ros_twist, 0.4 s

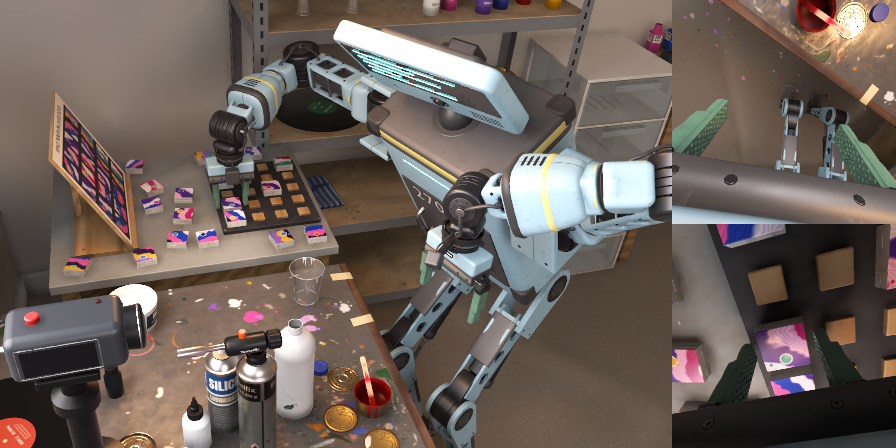R 363 -484 34, 0 0 -100, -94 35 0, 60. L 324 218 212, 0 -2 -100, 0 -100 2, 110. Base. Camera 1082 816 1026, -52 -63 -58, -80 60 5

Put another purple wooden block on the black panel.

right_twist: {linear: {x: 0.016, y: -0.028, z: 0.050}, angular: {x: 0.00, y: 0.00, z: -0.04}}
right_gripper: {position: 0.060}
left_twist: {linear: {x: 0.000, y: 0.000, z: 0.000}, angular: {x: 0.00, y: 0.00, z: 0.00}}
left_gripper: {position: 0.110}
cmd_vel: {linear: {x: 0.000, y: 0.000}, angular: {z: 0.000}}
